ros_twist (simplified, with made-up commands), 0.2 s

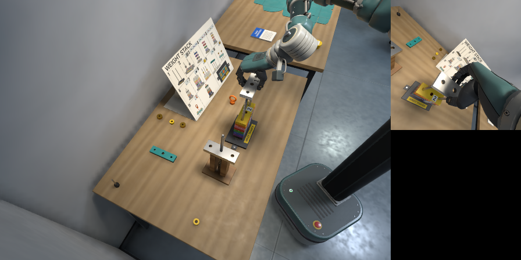R 404 -365 302, -10 -8 -99, 61 -79 1, 38, tips 16 12 125, 23 65 125, 5 64 125, -10 41 58, -21 38 54. Base. Camera 810 81 868, -22 -52 -82, -90 44 -4

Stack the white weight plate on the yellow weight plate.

twist: {linear: {x: -0.003, y: 0.002, z: -0.014}, angular: {x: 0.02, y: 0.03, z: 0.07}}
gripper: {position: 0.023}
thumb: {thumb_x: 0.000, thumb_y: 0.000, thumb_z: 0.000}
index: {index_x: 0.000, index_y: 0.000, index_z: 0.000}
middle: {middle_x: 0.000, middle_y: 0.000, middle_z: 0.000}
ring: {ring_x: 0.000, ring_y: 0.000, ring_z: 0.000}
little: {little_x: 0.000, little_y: 0.000, little_z: 0.000}
cmd_vel: {linear: {x: 0.000, y: 0.000}, angular: {z: 0.00}}
